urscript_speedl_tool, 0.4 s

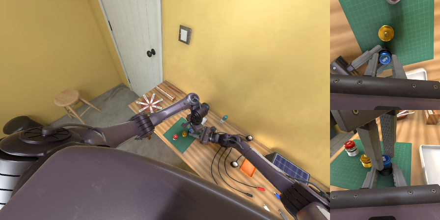R 185 719 309, -81 38 44, 48 0 88, 31. L 176 689 314, 0 100 0, -42 0 91, 27. Base. Camera 735, 0 82 57, 100 0 0

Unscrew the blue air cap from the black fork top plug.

speedl(in_tool([0.000, 0.000, 0.000, 0.00, 0.00, 0.00]), a=5) # right
rq_move(255) # right
speedl(in_tool([-0.002, 0.000, -0.003, -0.01, 0.00, -2.09]), a=5) # left
rq_move(255) # left
set_base([0.000, 0.000, 0.000])
